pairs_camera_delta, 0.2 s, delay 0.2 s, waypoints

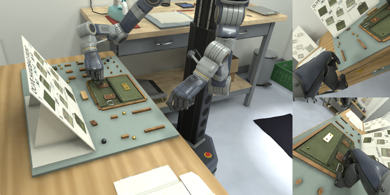R -221 -74 1222, -4 84 54, 39 51 -76, 26, tips 17 19 106, 17 77 108, 6 44 68, -10 40 60, -21 39 54. L 126 43 971, -4 84 55, 87 -24 43, 23, tips 17 -21 106, 17 -73 108, 6 -44 74, -10 -40 66, -21 -39 60. Base. Camera 640, 4 -84 -55

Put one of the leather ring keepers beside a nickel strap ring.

R: position x=+5 y=-6 z=-12 rotation rx=+0.0 ry=-0.1 rz=+0.1 grip=-1 thumb thumb_x=+0 thumb_y=+0 thumb_z=+0 index index_x=-1 index_y=-1 index_z=+0 middle middle_x=+0 middle_y=+0 middle_z=+5 ring ring_x=+0 ring_y=+0 ring_z=+2 little little_x=+0 little_y=+0 little_z=+1 | L: position x=+1 y=+0 z=+0 thumb thumb_x=+0 thumb_y=+0 thumb_z=+0 index index_x=+0 index_y=+1 index_z=+0 middle middle_x=+0 middle_y=+0 middle_z=+0 ring ring_x=+0 ring_y=+0 ring_z=+0 little little_x=+0 little_y=+0 little_z=+0 | base forward=+0 left=+1 turn_left=+0.0
